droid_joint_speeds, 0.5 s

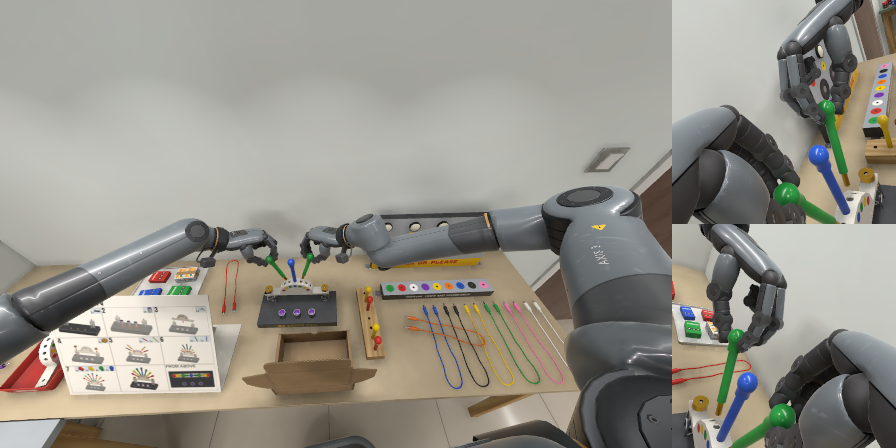R joints 75 61 -103 106 6 -7 96, 566 -14 267, 4 34 -94, 74 62 26, 11, tips 16 33 122, 25 62 124, 6 59 123, -14 43 56. L joints 47 63 -55 100 108 -39 -28, 583 110 264, -6 -34 -94, -53 81 -26, 12, tips 17 -31 123, 25 -60 125, 6 -58 123, -14 -43 56. Torso joints 820. Base. Camera 132 -14 782, 73 -13 -67, -17 -99 0

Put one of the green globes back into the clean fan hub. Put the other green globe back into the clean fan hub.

[-0.31, -0.02, 0.25, -0.01, -0.18, -0.06, -0.05, 1.00, 0.000, 0.000, 0.000, 0.000, 0.000, 0.000, 0.000, 0.000, 0.000, 0.000, 0.000, 0.000, -0.07, -0.04, 0.00, -0.01, -0.02, 0.08, -0.06, 1.00, 0.000, 0.000, 0.000, 0.000, 0.000, 0.000, 0.000, 0.000, 0.000, 0.000, 0.000, 0.000, 0.000, 0.000, 0.000, 0.000]
